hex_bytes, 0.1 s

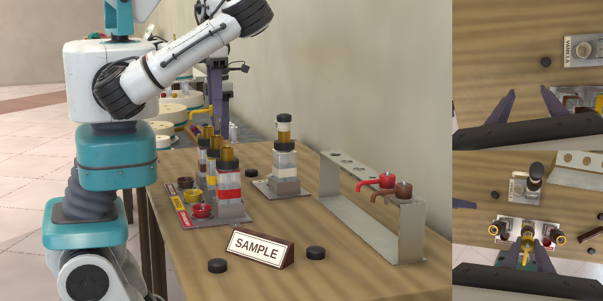R -35 294 1544, 1 100 0, 23 0 -97, 33. L -30 421 1822, 0 100 0, 35 0 -94, 69. Base. Camera 1364, -1 25 97, 100 3 0

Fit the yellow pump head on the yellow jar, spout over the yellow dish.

7FF8018758097EE800FFF800800800800800800769800800800
